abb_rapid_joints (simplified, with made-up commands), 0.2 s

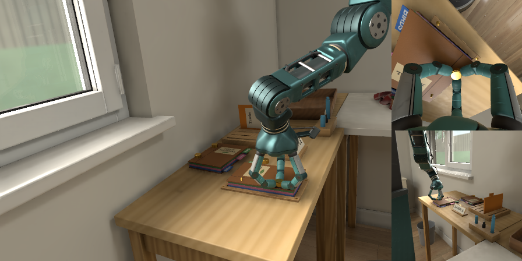R joints -31 26 48 -27 -103 -44, 426 153 20, 0 1 -100, 25 97 1, 17, tips 0 -18 135, 15 8 135, -13 8 134. Torso joints 811. Base. Camera 509 811 374, 14 -95 -28, -99 -11 -12
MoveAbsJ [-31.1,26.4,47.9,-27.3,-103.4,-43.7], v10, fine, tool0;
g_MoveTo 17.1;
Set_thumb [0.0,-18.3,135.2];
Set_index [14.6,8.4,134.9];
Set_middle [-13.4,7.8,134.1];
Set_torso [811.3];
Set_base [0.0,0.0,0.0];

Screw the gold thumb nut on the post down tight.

MoveAbsJ [-27.3,31.9,38.0,-13.0,-107.4,-19.2], v300, fine, tool0;
g_MoveTo 1.8;
Set_thumb [0.0,-14.6,132.9];
Set_index [9.6,5.5,131.5];
Set_middle [-10.4,5.7,131.8];
